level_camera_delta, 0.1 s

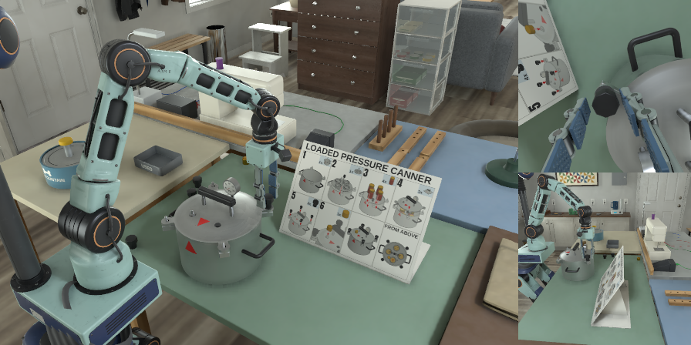R -4 736 1057, 1 100 0, -59 1 -81, 47. Base. Camera 1692, -2 53 85, 100 4 0

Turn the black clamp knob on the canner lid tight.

R500500499500448500500 B500500500
